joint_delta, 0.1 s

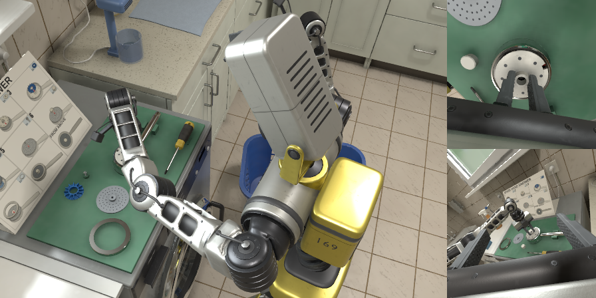R joints 6 42 54 132 -76 83 8, 348 -315 1194, 75 64 -15, 56 -75 -35, 110. L joints 73 -12 -56 39 -129 99 101, 548 -38 913, -1 0 -100, 85 -52 -1, 21. Torso joints 413. Base. Camera -57 604 1996, 26 -57 -78, -89 -46 3

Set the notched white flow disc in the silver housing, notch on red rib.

L495501497501499495500479 B500500500
